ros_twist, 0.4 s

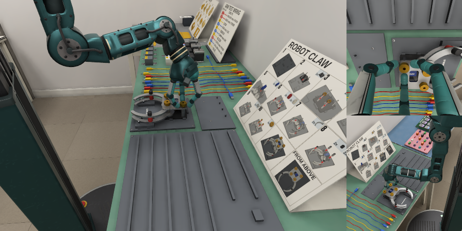R 371 -84 67, -1 0 -100, -51 86 0, 32, tips 0 -24 152, 21 12 152, -21 12 152. Base. Camera 17 -581 446, 43 69 -58, 84 -54 -2

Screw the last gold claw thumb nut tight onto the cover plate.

twist: {linear: {x: -0.001, y: 0.000, z: -0.002}, angular: {x: 0.02, y: 0.01, z: 0.97}}
gripper: {position: 0.032}
thumb: {thumb_x: 0.000, thumb_y: 0.000, thumb_z: 0.000}
index: {index_x: 0.000, index_y: 0.000, index_z: 0.000}
middle: {middle_x: 0.000, middle_y: 0.000, middle_z: 0.000}
cmd_vel: {linear: {x: 0.000, y: 0.000}, angular: {z: 0.000}}
